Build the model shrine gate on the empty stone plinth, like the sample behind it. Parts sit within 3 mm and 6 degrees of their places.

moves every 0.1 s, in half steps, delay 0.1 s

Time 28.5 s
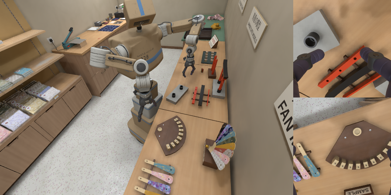C545 R485662384500600500565500576126t500426646i500574647e436575401 L577684507501600496590501543050t500534646i500467646e592594553

L596454578497484498500e505480604
L599456580498484496500
L599458580498484496500
L599458580498484496500
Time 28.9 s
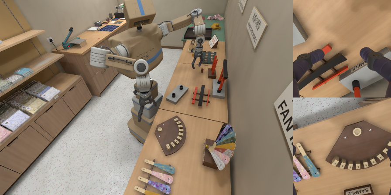C545 R485662384500600500565500576126t500426646i500574647e436575401 L598675524503600493585501553050t500534646i500467646e593589577

L599456577498484496500
L597458576498484496500e484482539
L597458576499484495500e486478524
L597458576500484493500e491484511
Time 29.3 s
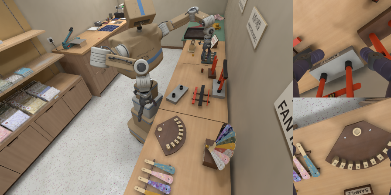C545 R485662384500600500565500576126t500426646i500574647e436575401 L620666540505599490578502563050t500534646i500467646e590587592

L599464577499486495500
L594474570500488496500
L583488559
L563504543503496495500
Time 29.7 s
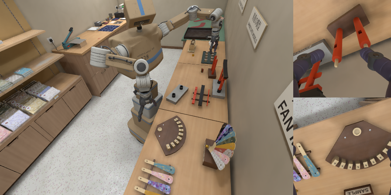C545 R485661384500600500565500576126t500426646i500574647e436575401 L641660556508599489571502570050t500534646i500467646e589585593

L538516522
L517516510
L503506502
hold
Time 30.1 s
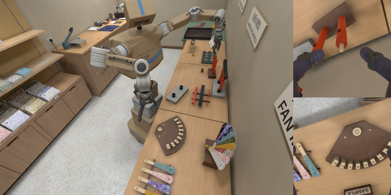C545 R486662384500600500565500576126t500426646i500574647e436575401 L648663561509599490571501571050t500534646i500467646e591587588

hold
hold
hold
hold
L494496499
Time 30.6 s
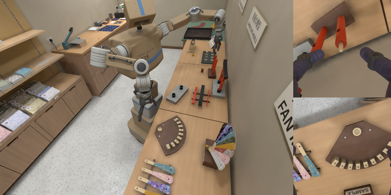C545 R486661384500600500565500576126t500426646i500574647e436575401 L649663561510599490570500571050t500534646i500467646e591587588

hold
hold
hold
L498516496t500495500i500505500
L500536496
